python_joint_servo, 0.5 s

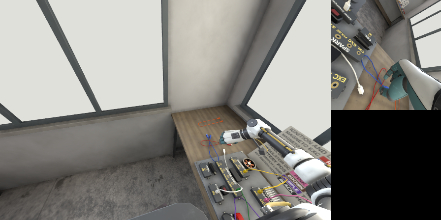R joints -3 66 82 106 -65 -103, 399 -519 101, 35 -7 -94, 21 98 0, 12, tips 15 28 124, 15 66 125, 6 43 74, -10 41 66, -22 39 60. Torso joints 442. Base. Camera 84 -42 738, 75 -19 -63, -25 -97 -1
arm.servo_j([-0.060, 1.160, 1.439, 1.845, -1.134, -1.801])
arm.gripper.move(0.012)
arm.move_thumb(0.015, 0.028, 0.124)
arm.move_index(0.015, 0.066, 0.125)
arm.move_middle(0.006, 0.043, 0.074)
arm.move_ring(-0.010, 0.041, 0.066)
arm.move_little(-0.022, 0.039, 0.060)
torso.move(0.442)
base.move(0.000, 0.000, 0.000)

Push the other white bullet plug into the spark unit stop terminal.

arm.servo_j([-0.390, 1.172, 1.546, 1.848, -0.488, -1.704])
arm.move_ring(-0.010, 0.040, 0.065)
arm.move_little(-0.021, 0.039, 0.060)
